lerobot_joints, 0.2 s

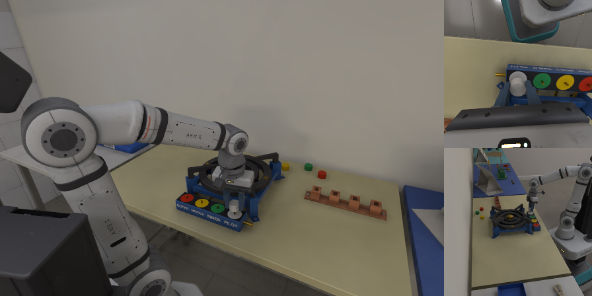R joints 43 -15 130 3 61 -35, 286 -196 77, 8 -1 -100, 16 99 0, 31. Torso joints 234. Base. Camera -313 -282 560, 88 17 -43, 17 -98 -4
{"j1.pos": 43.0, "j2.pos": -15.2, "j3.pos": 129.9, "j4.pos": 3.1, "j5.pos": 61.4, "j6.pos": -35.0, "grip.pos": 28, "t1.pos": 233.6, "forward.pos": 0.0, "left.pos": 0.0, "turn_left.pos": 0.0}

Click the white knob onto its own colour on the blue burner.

{"j1.pos": 43.0, "j2.pos": -15.0, "j3.pos": 130.2, "j4.pos": 3.2, "j5.pos": 60.9, "j6.pos": -35.1, "grip.pos": 17, "t1.pos": 233.6, "forward.pos": 0.1, "left.pos": 0.0, "turn_left.pos": 0.0}
